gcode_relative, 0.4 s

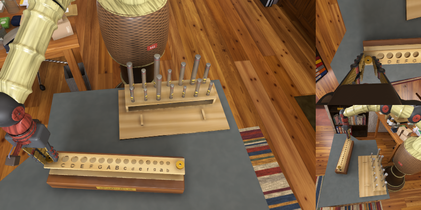R 579 -620 149, 0 0 -100, 56 83 0, 25. Camera 1012 -478 860, -49 32 -81, 52 85 2

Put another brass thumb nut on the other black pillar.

G91 G1 X0.5 Y-0.1 Z-0.3 A0.0 B-0.2 C-0.1 S38.9
